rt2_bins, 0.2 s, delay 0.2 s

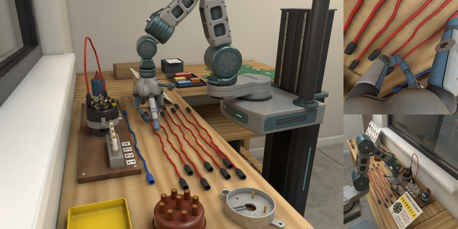R 487 -36 880, 0 -5 -100, 100 -7 0, 1, tips 0 -10 159, 123 0 139, 0 10 159, -122 0 139. Base. Camera 755 963 1283, -32 -88 -36, -94 34 -2

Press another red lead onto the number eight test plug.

0 132 145 130 128 128 130 255 128 128 128 124 128 130 128 128 128 131 128 130 128 128 128
